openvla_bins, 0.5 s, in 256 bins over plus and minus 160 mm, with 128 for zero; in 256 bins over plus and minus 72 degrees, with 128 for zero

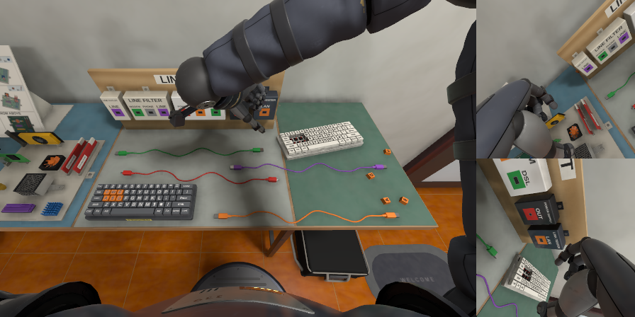R 53 -105 480, 64 44 63, -2 -80 59, 42, tips 15 7 124, 15 85 125, 6 44 74, -10 40 66, -22 39 60. L -470 -108 339, -14 59 79, 1 80 -60, 40, tips 15 -7 125, 15 -80 125, 6 -44 75, -10 -40 66, -22 -39 60. Base. Head 0 54. Camera 535, 0 -59 -81

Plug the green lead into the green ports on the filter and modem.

128 134 171 129 128 128 40 128 139 128 128 119 128 128 128 128 128 128 128 128 128 128 155 130 212 128 112 139 44 128 116 128 128 135 128 128 128 128 128 128 128 128 128 128 128 128 128 128 128
